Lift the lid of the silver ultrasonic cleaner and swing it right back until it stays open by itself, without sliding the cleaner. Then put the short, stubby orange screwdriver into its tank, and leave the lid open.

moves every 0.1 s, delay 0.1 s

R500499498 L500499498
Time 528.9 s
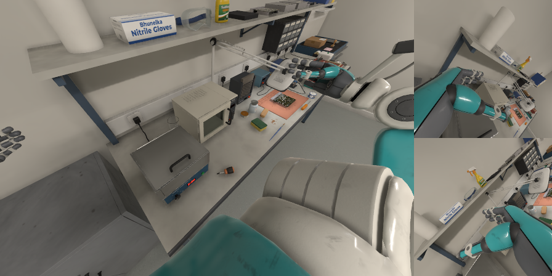C550 R546531320405496531531509595063t510492581i514569582m503570583r492570580l481569568e570568253 L418546283580497560560492420064t510508581i514431582m503430583r492430580l481431568e435574216

R501500498
R502502500500502500500
R505506502500506499500
R509510504499510498500
R512514505499513498500
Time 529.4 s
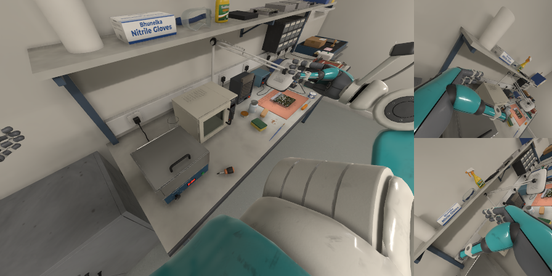C550 R547532320406497535534509593063t510492581i514569582m503570583r492570580l481569568e570569252 L418546283580497560560492420064t510508581i514431582m503430583r492430580l481431568e435574216

R515518506499516497500
R518522505500519496500
R519524504500521494500
R518526502500521492500
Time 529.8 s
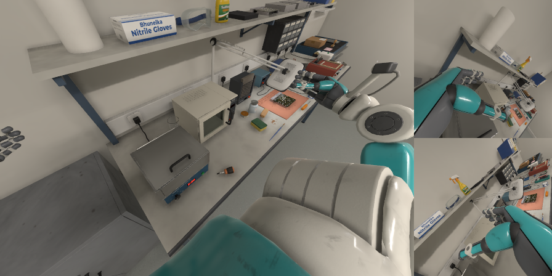C550 R553540324417502555555508583063t510492581i514569582m503570583r492570580l481569568e567571247 L418546283580497560560492420064t510508581i514431582m503430583r492430580l481431568e435574216

R514529502500519490500e486510487
R503535507499514487500e487509492
R485542515495506484500e490509502
R467547521492498481500e493508512
